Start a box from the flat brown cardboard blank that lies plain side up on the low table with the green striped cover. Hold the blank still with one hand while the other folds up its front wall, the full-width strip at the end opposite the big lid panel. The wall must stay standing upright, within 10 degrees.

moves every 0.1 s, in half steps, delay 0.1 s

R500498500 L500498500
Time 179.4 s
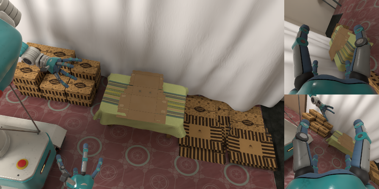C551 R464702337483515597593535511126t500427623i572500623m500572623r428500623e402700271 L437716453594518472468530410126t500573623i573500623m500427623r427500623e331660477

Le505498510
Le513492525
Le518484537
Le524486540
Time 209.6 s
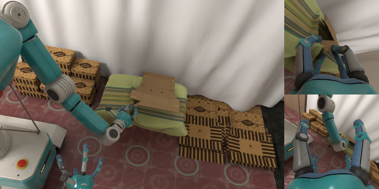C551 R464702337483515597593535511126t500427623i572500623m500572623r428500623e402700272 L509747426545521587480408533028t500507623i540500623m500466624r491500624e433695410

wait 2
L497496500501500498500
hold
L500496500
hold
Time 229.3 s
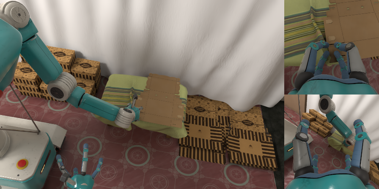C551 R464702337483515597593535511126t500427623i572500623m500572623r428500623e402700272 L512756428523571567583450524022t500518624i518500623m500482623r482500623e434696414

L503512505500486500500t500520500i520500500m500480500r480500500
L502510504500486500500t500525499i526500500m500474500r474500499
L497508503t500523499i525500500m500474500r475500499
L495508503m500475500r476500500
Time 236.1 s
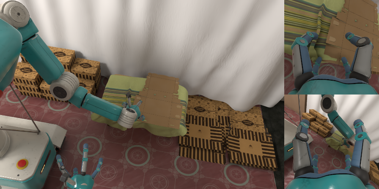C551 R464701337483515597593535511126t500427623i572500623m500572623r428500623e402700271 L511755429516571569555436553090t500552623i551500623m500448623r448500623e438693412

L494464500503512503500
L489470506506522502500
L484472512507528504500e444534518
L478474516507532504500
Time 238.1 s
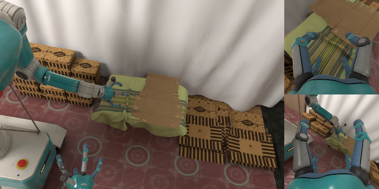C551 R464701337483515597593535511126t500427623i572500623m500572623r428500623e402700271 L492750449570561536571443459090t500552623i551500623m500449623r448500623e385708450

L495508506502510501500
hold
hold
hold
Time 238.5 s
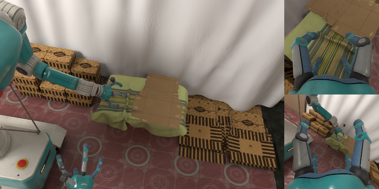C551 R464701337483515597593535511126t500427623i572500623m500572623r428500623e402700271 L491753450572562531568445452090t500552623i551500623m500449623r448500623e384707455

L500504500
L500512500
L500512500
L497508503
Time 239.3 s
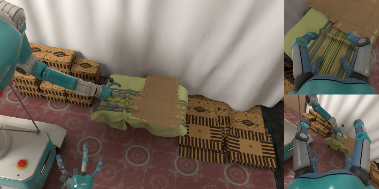C551 R464701337483515597593535511126t500427623i572500623m500572623r428500623e402700271 L488756453572562531568444452090t500552623i551500623m500449623r448500623e382706456

L480496520m500499500
L484496515
L491498508
hold
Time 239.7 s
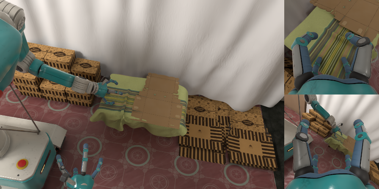C551 R464701337483515597593535511126t500427623i572500623m500572623r428500623e402700271 L484756457572562531568445452090t500552623i551500623m500449623r448500623e378705458

hold
hold
hold
hold
hold
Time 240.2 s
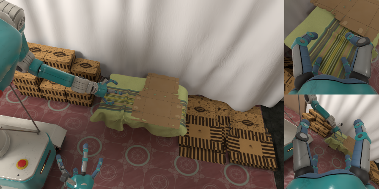C551 R464701337483515597593535511126t500427623i572500623m500572623r428500623e402700271 L484756457572562531568445452090t500552623i551500623m500449623r448500623e378705458

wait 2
Lm500499499
hold
L497498503
L486496509503502500500
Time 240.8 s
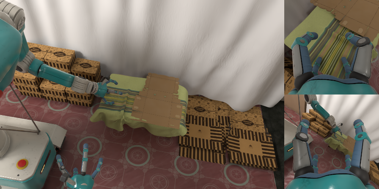C551 R464701337483515597593535511126t500427623i572500623m500572623r428500623e402700271 L484756457572562531568445452090t500552623i551500623m500449623r448500623e378705458

L474496517504502501500m500500501
L469496520504502501500
L470496522
L482496514500502500500
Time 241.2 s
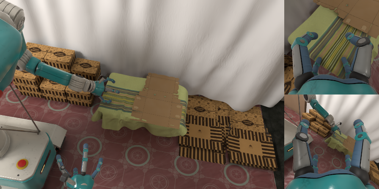C551 R464701337483515597593535511126t500427623i572500623m500572623r428500623e402700271 L480755460572562532568446450091t500552623i551500623m500448623r448500623e373703461

L493498505
hold
hold
hold
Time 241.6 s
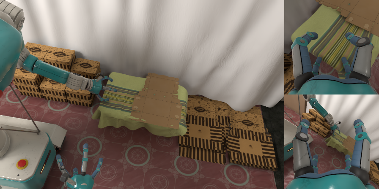C551 R464701337483515597593535511126t500427623i572500623m500572623r428500623e402700271 L477755461572562531567446449090t500552623i551500623m500448624r448500623e371702462

hold
hold
L500496500
hold
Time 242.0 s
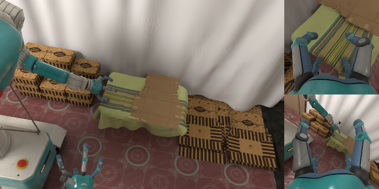C551 R464701337483515597593535511126t500427623i572500623m500572623r428500623e402700271 L477755461572562531567446450090t500552623i551500623m500448624r448500623e371702462

hold
hold
hold
hold
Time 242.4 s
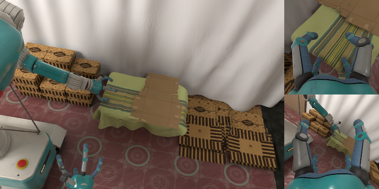C551 R464701337483515597593535511126t500427623i572500623m500572623r428500623e402700271 L477755461572562531567446450090t500552623i551500623m500448624r448500623e371702462

hold
L501496498500498500500t500499500i499500500r501500500
L505490494499492502500t500491500i491500500m500508500r509500500
L511482491496484502500t500488500i488500500m500511500r512500500
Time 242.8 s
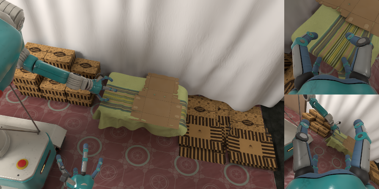C551 R464701337483515597593535511126t500427623i572500623m500572623r428500623e402700271 L477755461572562531568446450090t500552623i551500623m500448624r448500623e371702462

L522480484495476503500i488500500m500511500r512500500
L530484478492470503500t500492500i488500500m500511500r512500500
L535492475492468503500i496500500m500505500r504500500
L538496475492466503500t500490498i486500497m500514497r514500497
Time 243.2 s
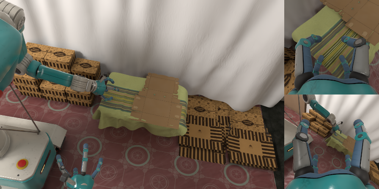C551 R464701337483515597593535511126t500427623i572500623m500572623r428500623e402700271 L482752458565565540576446464067t500540623i539500623m500460624r461500623e377706453

L539500473490466505500t500497500i497500500m500504500r503500500
L541504475490466505500t500497500i497500500m500504500r503500500
L541506475490464505500t500486496i482500494m500519494r518500494
L538506475490464505500t500498500i500500501m500501500r500500501
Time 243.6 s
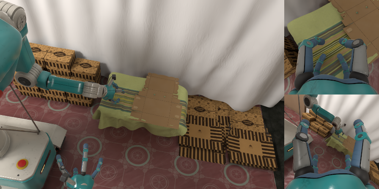C551 R464701337483515597593535511126t500427623i572500623m500572623r428500623e402700271 L490753453551570550584447489053t500534623i532500623m500467623r468500623e392709439

L537506476493468505500t500493499i490500498m500510498r510500498
L533506478493472505500t500506502i509500503m500491503r491500503
L527504481493476502500
L520502486496482502500
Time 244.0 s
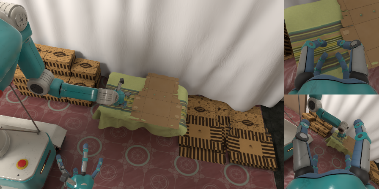C551 R464702337483515597593535511126t500427623i572500623m500572623r428500623e402700271 L498755448535575557586450513038t500527622i524500622m500476622r476500622e408708429

L511498494497490503500
Le509498505
hold
hold
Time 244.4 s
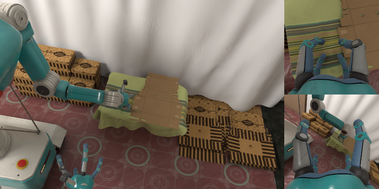C551 R464701337483515597593535511126t500427623i572500623m500572623r428500623e402700271 L500756446528577558585452522050t500531623i531500623m500468623r468500623e414707426

L504500498500512497500
L507500498500524497500
L508502499501530498500
L511502499501534498500
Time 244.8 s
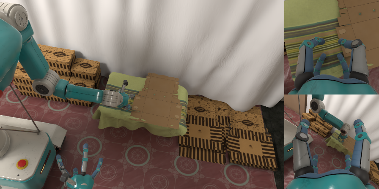C551 R464702337483515597593535511126t500427623i572500623m500572623r428500623e402700271 L501756445534576555586451515050t500531623i532500623m500468623r468500623e412707428

L510504498500534497500
L507504498500534497500
L506504500498530499500
L506504500498522499500
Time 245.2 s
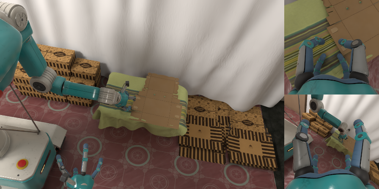C551 R464701337483515597593535511126t500427623i572500623m500572623r428500623e402700271 L504758445548576545586450492050t500531623i532500623m500468623r468500623e407708434

L502502501500512500500
L500498500500504500500
hold
hold
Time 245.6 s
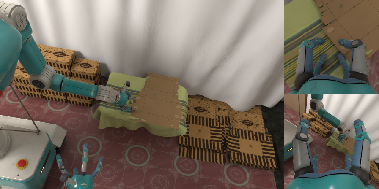C551 R464701337483515597593535511126t500427623i572500623m500572623r428500623e402700271 L505759445552576539585450483050t500531623i532500623m500468623r468500623e406709438

L502496501501492498500t500509500i509500500m500492500r492500500
L505496504501484496500t500515500i515500500m500485500r485500500
L506494502503482497500t500514500i514500500
L503494503504484498500m500487500
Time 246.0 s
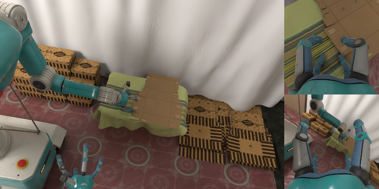C551 R464701337483515597593535511126t500427623i572500623m500572623r428500623e402700271 L505758445551574543585448489065t500541623i540500623m500463623r460500623e407709436

L503496503503486500500m500487500r495500500
L502496504503488500500m500488500r496500500
L502496504503490500500m500488499
L502496504501490498500m500489499r497500500
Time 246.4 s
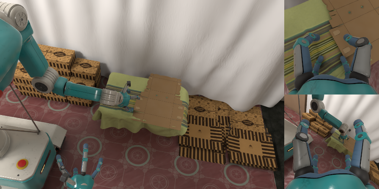C551 R464702337483515597593535511126t500427623i572500623m500572623r428500623e402700271 L506757446547573550585448496078t500547623i546500623m500456623r454500623e410708432

L502496501501492498500
L502498501501496498500m500491500
hold
hold
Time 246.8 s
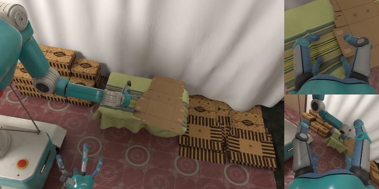C551 R464701337483515597593535511126t500427623i572500623m500572623r428500623e402700271 L507757447545572553585448499082t500547623i546500623m500451622r453500623e412707431

hold
Lm500494501
Lm500495501
L499500502500498500500t500504500i505500500m500491500r494500499
L500498503501494498500t500511500i511500500m500483499r486500499
L503496503503492500500m500481499r485500499
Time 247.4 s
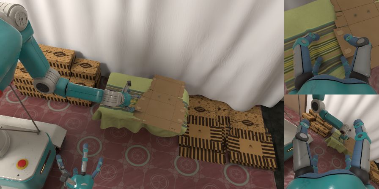C551 R464702337483515597593535511126t500427623i572500623m500572623r428500623e402700271 L507756447544572554585448500085t500549623i548500623m500451623r451500623e412707431

L503496503502490501500m500481498r486500499e517496499
L503498503500490500500m500482497r494500499
L503500503501492498500m500484497r501500500
L502500501501494498500m500485497r504500501
